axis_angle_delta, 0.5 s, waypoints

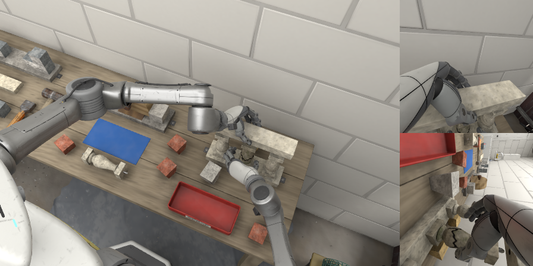R 637 -254 130, 82 6 -57, -7 100 0, 72, tips 11 7 134, 25 94 135, 6 95 135, -11 95 131. L 681 -250 266, 5 -64 -76, -100 -7 -1, 52, tips 12 -13 134, 25 -81 135, 6 -81 136, -12 -81 131. Base. Camera 115 -332 1243, 43 21 -88, 46 -89 1

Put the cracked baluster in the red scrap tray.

right position: 3.5 0.3 -2.4; rotation: 0.79 0.62 0.04 0.1; gripper: 6.0; thumb: 0.1 0.5 0.0; index: 0.0 -0.7 0.0; middle: 0.0 -0.7 0.0; ring: 0.0 -0.7 0.0
left position: 0.5 8.9 5.7; rotation: -0.57 0.39 -0.73 0.1; gripper: 3.7; thumb: 0.2 -3.4 -0.7; index: -0.1 1.8 -0.4; middle: -0.1 1.1 -0.3; ring: 0.0 0.4 -0.1
base: 0.0 0.0 0.0
